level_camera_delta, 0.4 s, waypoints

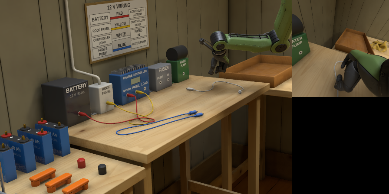R 303 471 2026, -30 94 18, 63 5 78, 12, tips 17 28 106, 17 67 108, 7 43 74, -10 40 66. Base. Camera 530, -2 27 96, 100 6 0

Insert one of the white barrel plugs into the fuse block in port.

R499499499500500500500t500500500i500500500m500500500r500500500 B500500542
